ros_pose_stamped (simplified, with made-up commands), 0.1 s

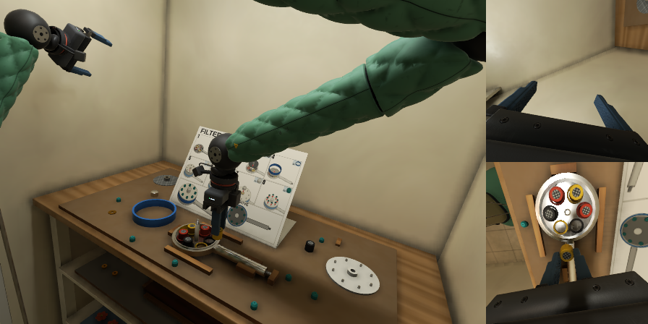R 361 -486 97, 0 0 -100, 92 -38 0, 25. L 666 -44 472, 93 -30 -22, 0 58 -82, 110. Base. Camera -244 -488 486, 95 -6 -32, -2 -99 12
right_pose: {position: {x: 0.3613, y: -0.4861, z: 0.0966}, orientation: {x: 0.832, y: 0.555, z: 0.000, w: 0.001}}
right_gripper: {position: 0.0246}
left_pose: {position: {x: 0.6659, y: -0.0444, z: 0.4723}, orientation: {x: -0.258, y: 0.737, z: -0.381, w: 0.496}}
left_gripper: {position: 0.1100}
base: {forward: 0.0000, left: 0.0000, turn_left: 0.000}

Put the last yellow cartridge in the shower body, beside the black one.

right_pose: {position: {x: 0.3712, y: -0.4535, z: 0.0764}, orientation: {x: 0.832, y: 0.554, z: 0.001, w: 0.000}}
right_gripper: {position: 0.0207}
left_pose: {position: {x: 0.6662, y: -0.0444, z: 0.4724}, orientation: {x: -0.258, y: 0.737, z: -0.381, w: 0.495}}
base: {forward: 0.0000, left: 0.0000, turn_left: -0.001}
